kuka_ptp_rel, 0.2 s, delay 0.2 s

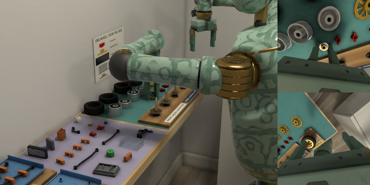R joints 138 61 -108 109 -111 118 -155, 482 -313 131, 0 0 -100, -32 -95 0, 110. L joints 107 22 -90 100 127 -110 88, 501 56 15, -1 0 -100, -42 -91 1, 27. Torso joints 196. Camera -271 1196 558, 55 -75 -36, -81 -59 -1

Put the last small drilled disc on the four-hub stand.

L: PTP_REL {A1 -0.01, A2 -0.07, A3 0.01, A4 -0.20, A5 0.01, A6 -0.02, A7 -0.11}
L: GRIP(8.8)
